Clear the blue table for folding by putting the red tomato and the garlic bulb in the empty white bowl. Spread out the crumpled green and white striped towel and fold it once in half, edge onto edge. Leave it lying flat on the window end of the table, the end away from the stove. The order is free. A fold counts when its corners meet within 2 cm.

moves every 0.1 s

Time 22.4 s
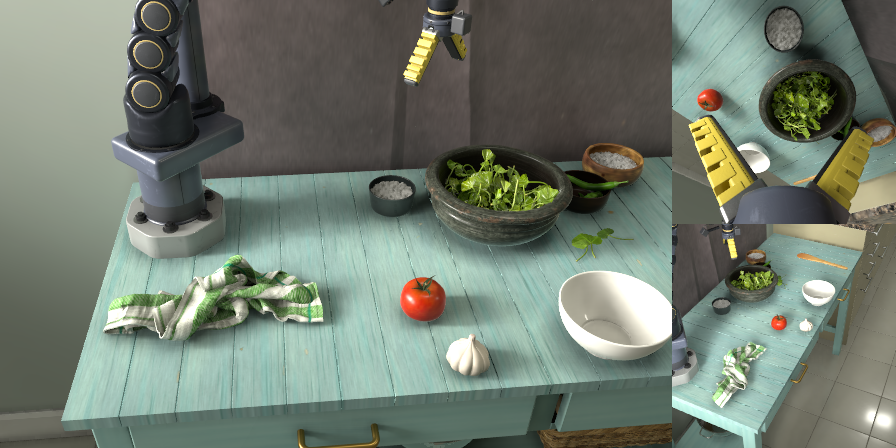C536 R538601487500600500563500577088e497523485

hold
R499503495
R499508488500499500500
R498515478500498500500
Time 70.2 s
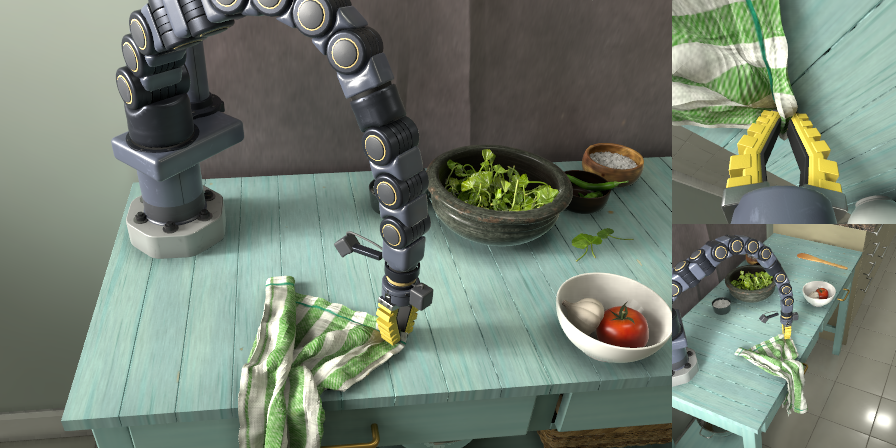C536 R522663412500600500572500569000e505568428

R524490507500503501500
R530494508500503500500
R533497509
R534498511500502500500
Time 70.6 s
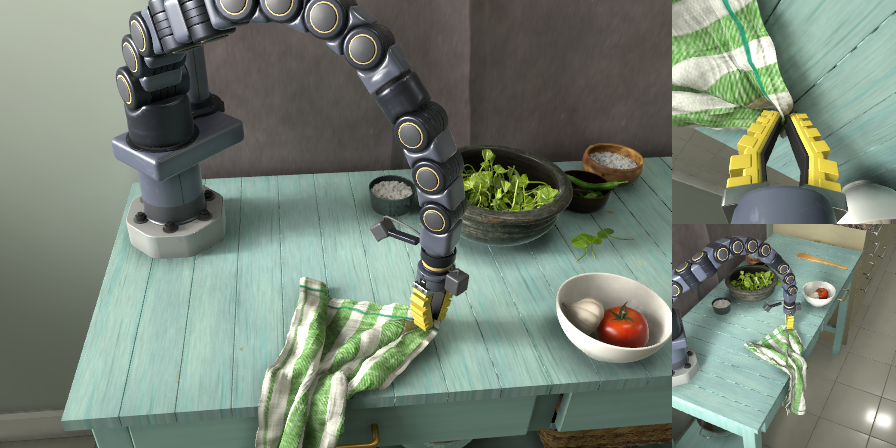C536 R534660416499600500575501567000e510570432

R532498513
R526500518500499500500
R521501521500496499500
R515502521500495499500
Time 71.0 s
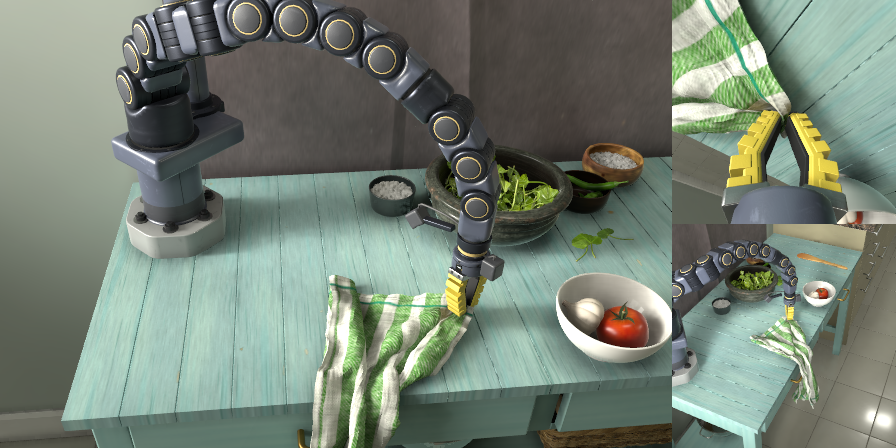C536 R545660423499600500574501567000e515574436

R509503519500496500500
R504502512
hold
hold
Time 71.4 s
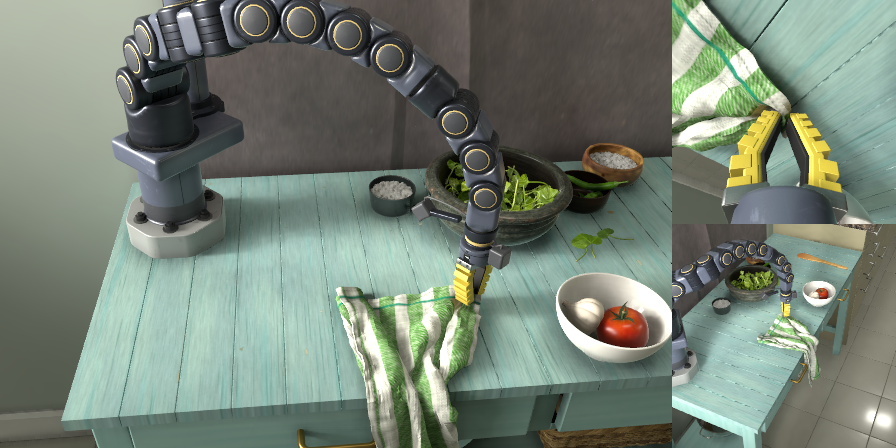C536 R549660429500600500571500570000e516574439

hold
hold
hold
hold
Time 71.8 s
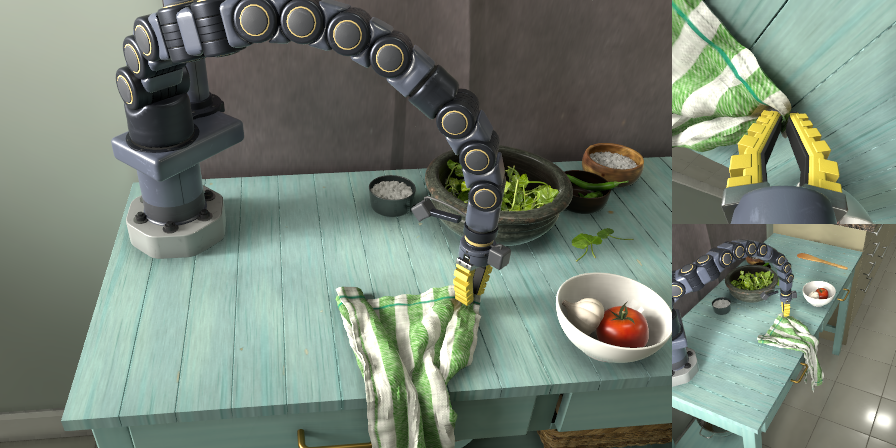C536 R549660429500600500571500570000e516574439

hold
hold
hold
hold
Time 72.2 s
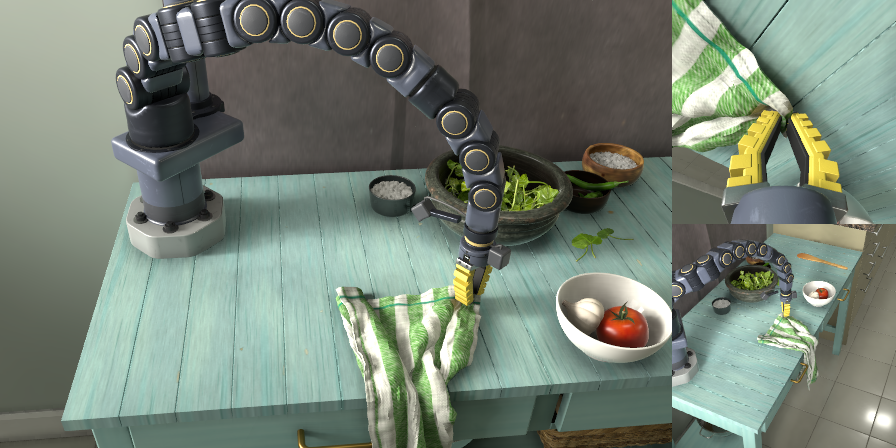C536 R549660429500600500571500570000e516574439

hold
hold
hold
hold
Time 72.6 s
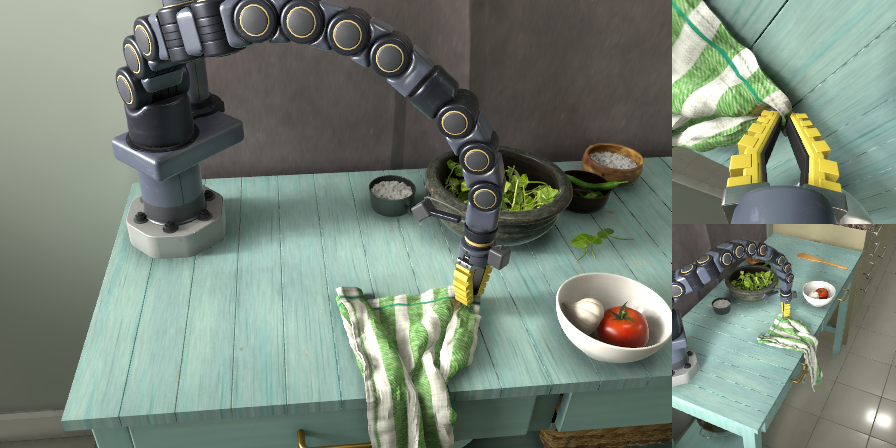C536 R549660429500600500571500570000e516574439

hold
hold
hold
hold
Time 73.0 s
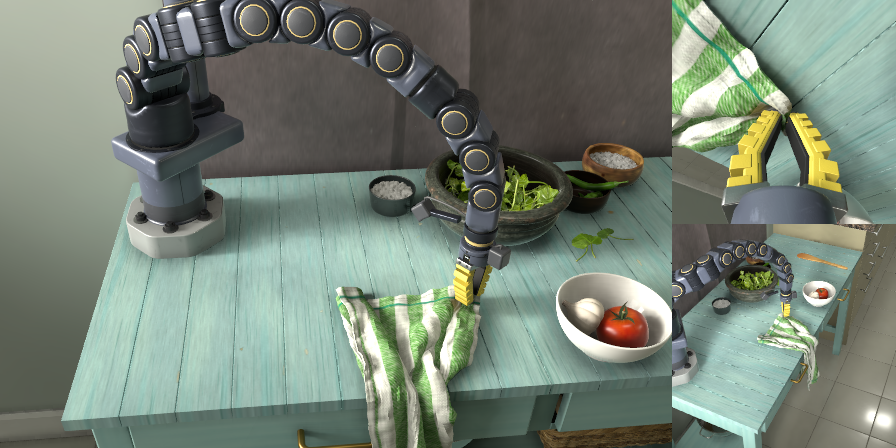C536 R549660429500600500571500570000e516574439

hold
hold
hold
hold
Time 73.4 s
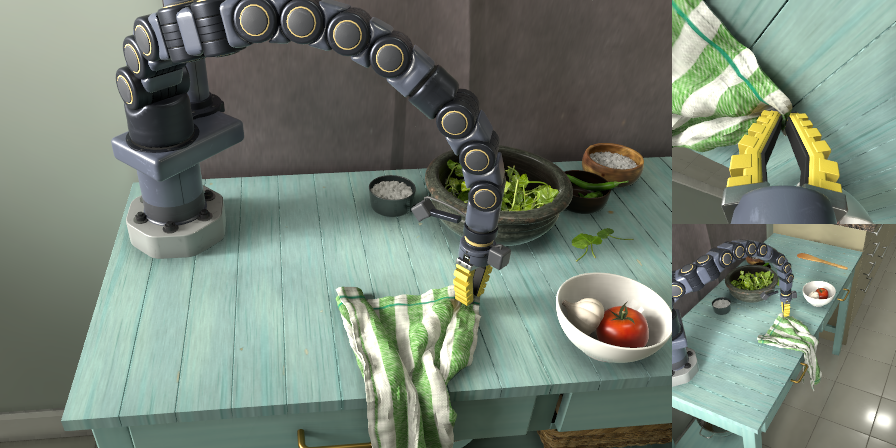C536 R549660429500600500571500570000e516574439

hold
hold
hold
hold
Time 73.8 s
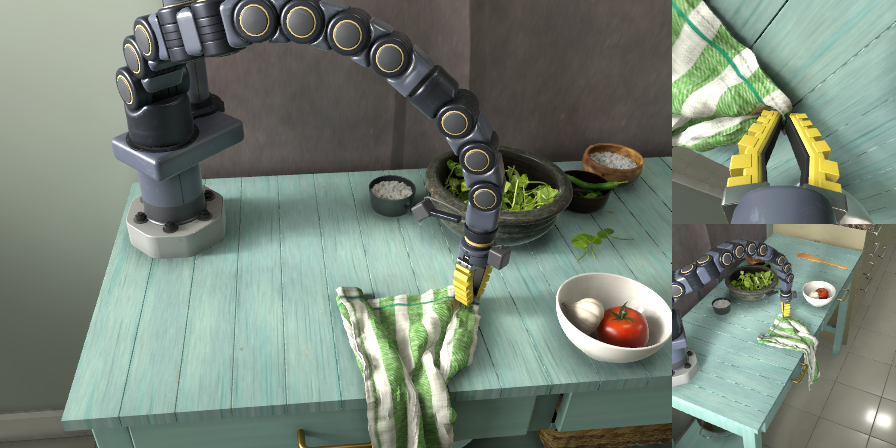C536 R549660429500600500571500570000e516574439

hold
hold
hold
hold
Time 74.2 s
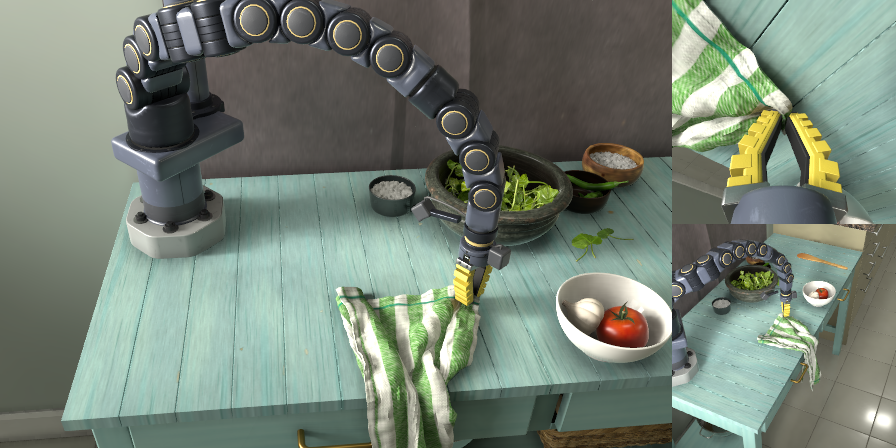C536 R549660429500600500571500570000e516574439

hold
hold
hold
hold
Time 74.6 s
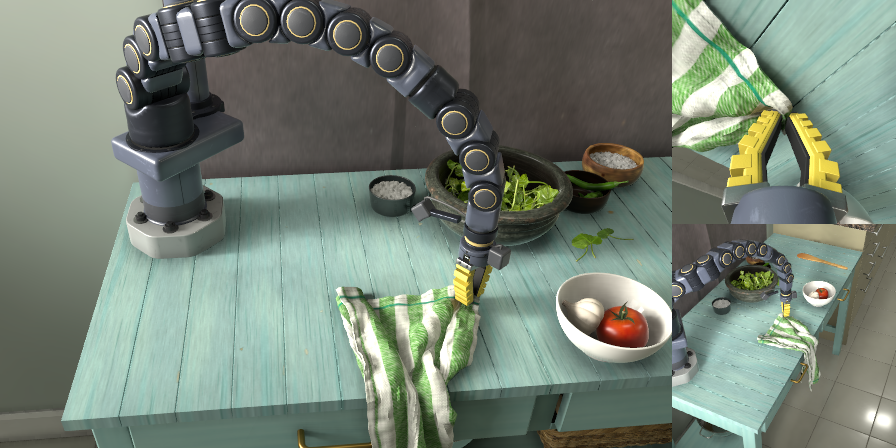C536 R549660429500600500571500570000e516574439

hold
hold
R493500508500493500500
R485500515500487500500
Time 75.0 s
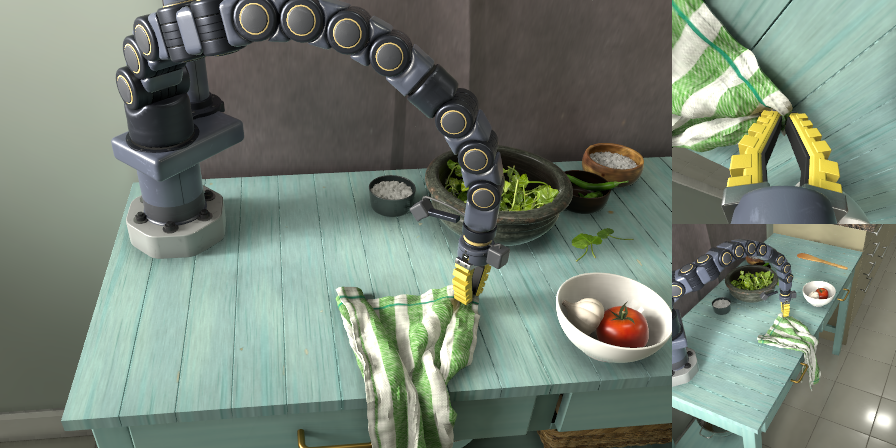C536 R547661431499600500568500573000e516574441

R480499519500483500500
R478498522500480500500
R477499524501479500500e491492531
R478500524501479500500
